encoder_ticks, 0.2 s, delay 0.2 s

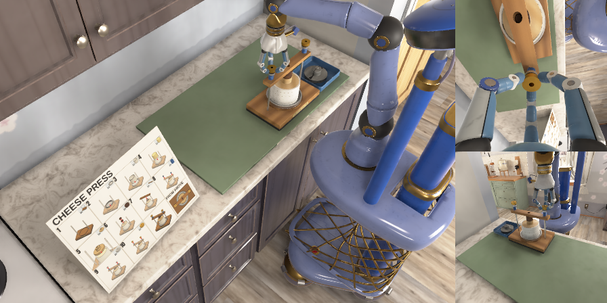R joints -5 5 12 90 -1 85 -121, 436 104 263, 0 0 -100, -73 68 0, 26, tips 0 -21 146, 19 11 146, -17 11 147. Torso joints 508. Base. Camera -229 1039 1231, 43 -45 -78, -74 -68 -1
1995,2105,2181,3072,2037,3018,675,26,0,-21,146,19,11,146,-17,11,147,508,0,0,2048

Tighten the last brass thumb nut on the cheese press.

1970,2101,2151,3074,2040,3017,1311,10,0,-7,140,1,1,137,0,-2,137,508,0,0,2048
